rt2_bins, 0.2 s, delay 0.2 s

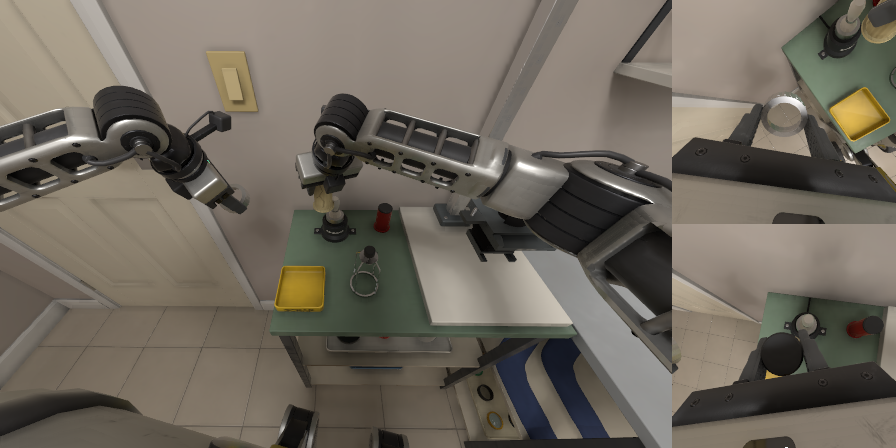R 514 129 207, 45 29 -84, 54 -84 0, 41. L 433 301 216, 47 0 -88, -56 -78 -29, 59. Base. Head 11 45. Camera 119 16 506, 69 14 -71, 20 -98 0

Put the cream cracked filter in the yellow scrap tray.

0 93 134 116 128 128 139 192 128 128 128 128 128 128 152 128 128 128 128 128
